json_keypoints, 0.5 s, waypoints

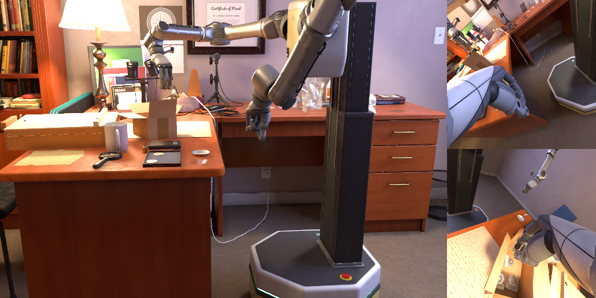R 631 -245 978, -2 6 -100, -37 93 6, 2, tips 17 39 134, 25 58 135, 6 58 136, -11 57 131. L 299 329 860, 0 0 -100, -17 98 0, 0, tips 19 -44 119, 21 -56 120, 7 -48 70, -11 -45 63. Camera 516 1695 1186, -7 -97 -25, -100 7 0
{"right": {"points": [633.4, -251.5, 1098.3, 635.4, -254.8, 977.8, 627.3, -234.4, 979.1], "thumb": [16.7, 39.4, 134.2], "index": [24.7, 57.5, 135.3], "middle": [6.4, 57.6, 135.7], "ring": [-11.2, 57.2, 131.4]}, "left": {"points": [299.0, 329.0, 980.5, 297.5, 338.6, 860.4, 301.0, 318.9, 860.5], "thumb": [18.8, -44.1, 119.5], "index": [20.6, -55.9, 120.1], "middle": [7.3, -47.9, 70.5], "ring": [-11.2, -45.2, 62.6]}}

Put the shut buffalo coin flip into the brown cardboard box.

{"right": {"points": [683.5, -224.6, 1098.4, 689.2, -233.4, 978.4, 679.5, -216.0, 978.3], "thumb": [12.8, 54.7, 129.0], "index": [22.7, 49.5, 132.3], "middle": [6.4, 54.6, 133.7], "ring": [-11.1, 56.2, 131.2]}, "left": {"points": [299.2, 330.0, 980.8, 297.7, 339.4, 860.8, 301.2, 319.7, 860.8], "thumb": [20.0, -48.0, 118.1], "index": [22.3, -51.9, 118.3], "middle": [7.4, -49.0, 65.8], "ring": [-11.2, -47.2, 58.6]}}
